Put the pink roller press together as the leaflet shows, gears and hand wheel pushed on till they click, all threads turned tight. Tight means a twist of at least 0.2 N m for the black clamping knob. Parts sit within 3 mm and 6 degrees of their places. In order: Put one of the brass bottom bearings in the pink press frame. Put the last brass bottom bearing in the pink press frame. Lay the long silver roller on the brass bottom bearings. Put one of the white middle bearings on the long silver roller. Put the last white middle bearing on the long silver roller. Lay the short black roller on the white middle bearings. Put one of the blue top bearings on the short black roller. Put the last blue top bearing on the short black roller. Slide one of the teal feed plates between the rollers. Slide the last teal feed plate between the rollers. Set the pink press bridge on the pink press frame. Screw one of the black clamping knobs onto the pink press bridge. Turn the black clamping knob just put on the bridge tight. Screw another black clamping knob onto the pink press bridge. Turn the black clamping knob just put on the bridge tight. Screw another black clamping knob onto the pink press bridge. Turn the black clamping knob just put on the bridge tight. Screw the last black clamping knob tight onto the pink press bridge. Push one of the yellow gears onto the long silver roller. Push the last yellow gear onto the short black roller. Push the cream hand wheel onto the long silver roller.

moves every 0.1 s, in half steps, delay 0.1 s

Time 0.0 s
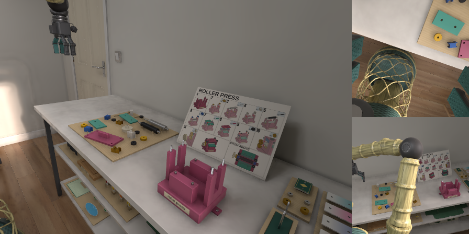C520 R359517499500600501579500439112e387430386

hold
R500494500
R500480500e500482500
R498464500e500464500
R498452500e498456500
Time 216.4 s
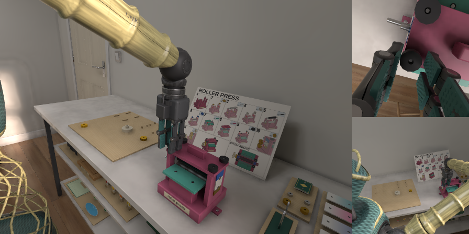C520 R504567378500600500575500434030e423464300

R524500534
R505500522
R484500501
R469498480
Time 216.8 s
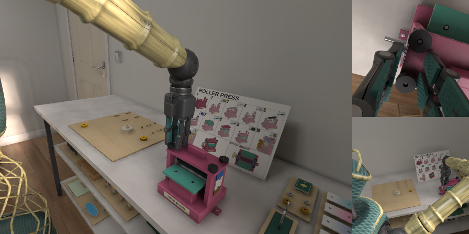C520 R508568384500600500575500434030e427465307

R462498466
R460498463e473498454
R476498468e482504465
R495498480e493506484
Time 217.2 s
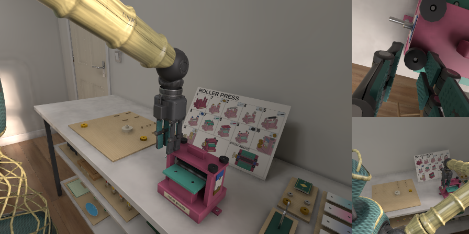C520 R501568376502600500575499434029e421464298

R514498501e507506508
R529500524e520504531
R538500536e527502544
R540500539e529506546
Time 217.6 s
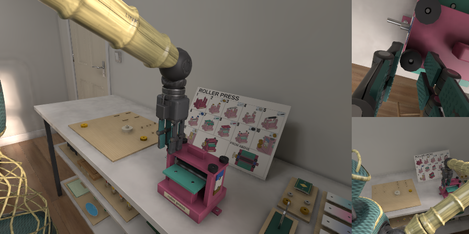C520 R505568379500600500575500434030e425464303

R524500534
R505500522
R484500501
R469496478
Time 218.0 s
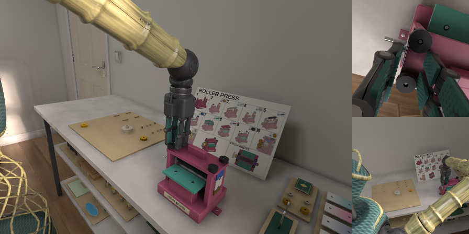C520 R508568384501600500575500434030e427465307

R462496466
R460498463
R476498470e482504465
R495498480
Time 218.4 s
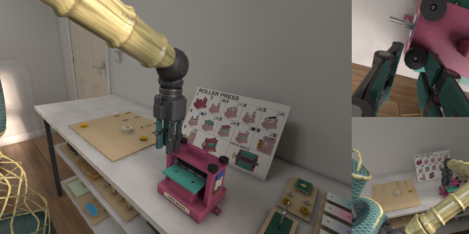C520 R501568376502600500575499434030e421463298

R514498499
R529500524
R538500538
R542500541
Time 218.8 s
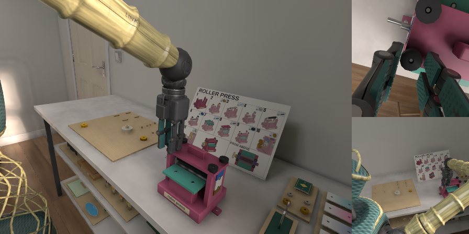C520 R504568378500600500575500434030e423464300

R524500532e520506533
R505500520e507502512
R484500501e493496492
R469496480e482492471
